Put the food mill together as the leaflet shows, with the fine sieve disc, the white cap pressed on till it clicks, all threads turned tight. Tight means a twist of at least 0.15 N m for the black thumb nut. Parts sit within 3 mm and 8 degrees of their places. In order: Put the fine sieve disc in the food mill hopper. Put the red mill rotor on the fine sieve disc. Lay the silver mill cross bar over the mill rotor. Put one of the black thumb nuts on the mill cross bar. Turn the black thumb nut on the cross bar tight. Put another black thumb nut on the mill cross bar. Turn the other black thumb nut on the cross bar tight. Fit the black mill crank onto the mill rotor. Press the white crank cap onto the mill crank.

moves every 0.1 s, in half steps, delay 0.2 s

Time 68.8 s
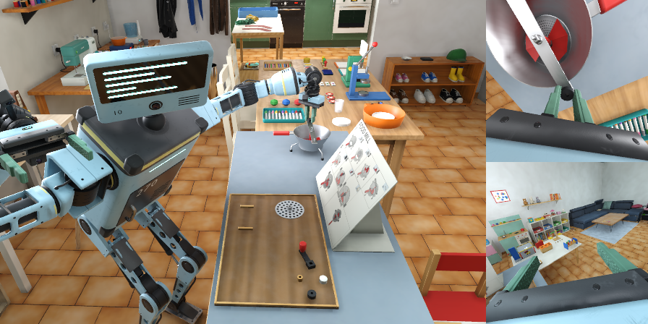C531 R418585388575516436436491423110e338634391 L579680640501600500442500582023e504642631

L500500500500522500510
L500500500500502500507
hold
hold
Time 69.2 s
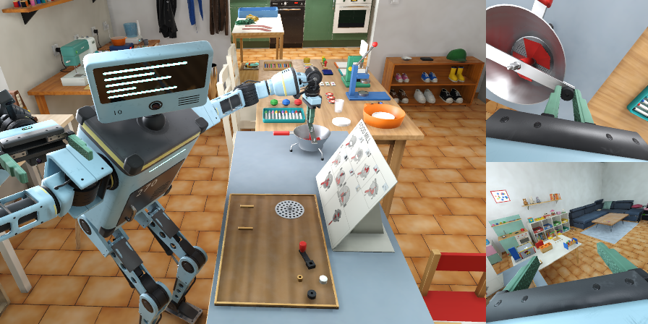C531 R418585388575516436436491423110e338634391 L579680640501600500478500597031e504643631

L500500500500492500500
L500500500500454500500
L500500500500412500500
L500500500500394500500
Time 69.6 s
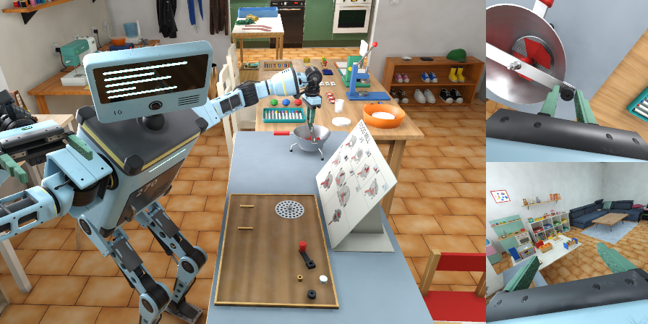C531 R418585388575516436436491423110e338634391 L579680640501600500475500597030e504642631

L500500500500392500500
L500500500500392500500
L500500500500392500500
L500500500500390500500
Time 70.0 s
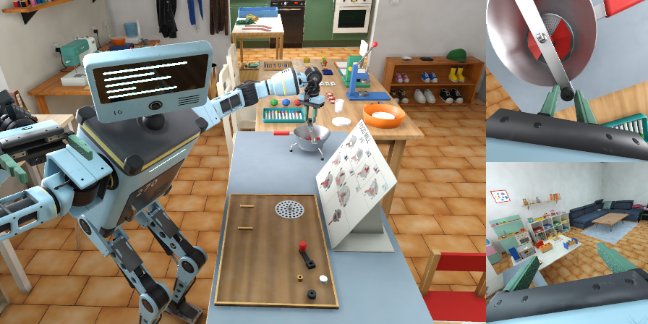C531 R418585388575516436436491423110e338634391 L579680640501600500411501545030e504642631

L500500500500390500500
L500500500500392500500
L500498500500392500500
L500498500500392500500
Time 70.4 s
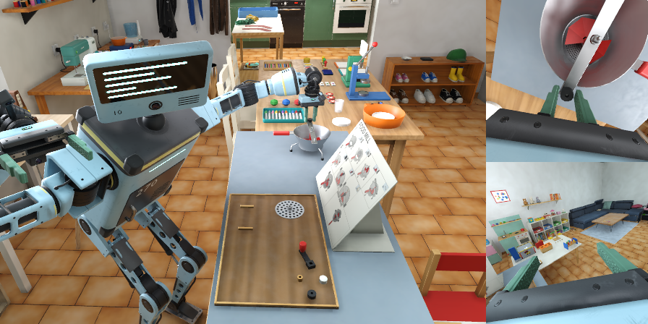C531 R418585388575516436436491423110e338634391 L578680640501600500407500464030e504642631

L500500500500390500500
L500502500499390502500
L500500500499390502500
L500500500500392500500
